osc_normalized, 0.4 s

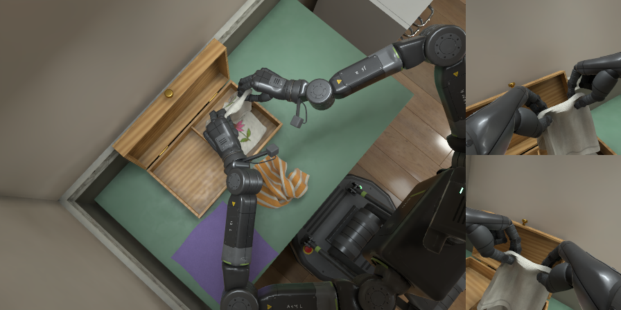R 636 33 1017, 40 45 -80, 87 9 49, 2, tips 14 39 124, 17 56 125, 6 55 125, -10 42 56, -22 42 51. L 635 116 1017, 40 -44 -80, -87 9 -48, 0, tips 20 -41 123, 22 -59 126, 4 -53 123, -10 -43 56, -22 -42 51. Base. Camera 435 311 2115, 10 -12 -99, -75 -66 0

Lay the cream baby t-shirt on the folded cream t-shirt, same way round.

[0.216, 0.027, -0.085, 0.019, -0.210, -0.002, 1.00, 0.000, 0.000, 0.000, 0.000, 0.000, 0.000, 0.000, 0.000, 0.000, 0.000, 0.000, 0.000, 0.000, 0.000, 0.000, 0.217, 0.027, -0.086, -0.020, -0.216, 0.009, 1.00, 0.000, 0.000, 0.000, 0.000, 0.000, 0.000, 0.000, 0.000, 0.000, 0.000, 0.000, 0.000, 0.000, 0.000, 0.000, 0.000, 0.000, 0.000]
